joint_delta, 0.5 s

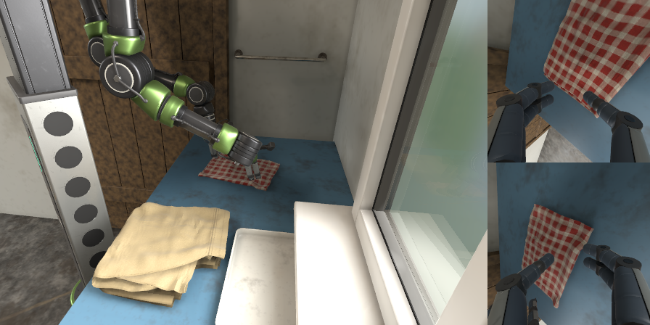R joints 46 -13 77 71 -83 50, 386 -287 95, 47 25 -85, -46 -75 -48, 43, tips 0 -31 146, 12 30 147, -12 30 147. L joints -58 6 72 7 -65 107, 358 -103 105, 42 31 -85, -46 -74 -49, 44, tips 0 31 145, 12 -30 147, -12 -30 147. Torso joints 828. Base. Camera -217 -929 597, 58 66 -48, 76 -65 2

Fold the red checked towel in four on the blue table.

R414480579382500485501t500500500i500500500m500500500 L589504509578564536501t500500500i500500500m500500500 B500500500
